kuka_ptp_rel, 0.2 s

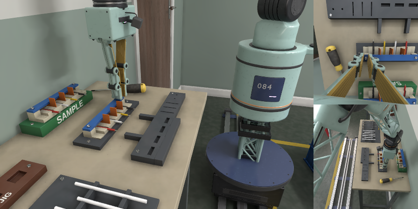R joints 42 39 105 0 36 57, 596 -504 59, 1 0 -100, 99 -15 1, 14. Torso joints 66. Base. Camera 1170 -202 336, -85 -27 -46, -29 96 -2

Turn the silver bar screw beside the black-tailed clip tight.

PTP_REL {A1 0.03, A2 -0.02, A3 -0.03, A4 0.14, A5 0.08, A6 -17.49}
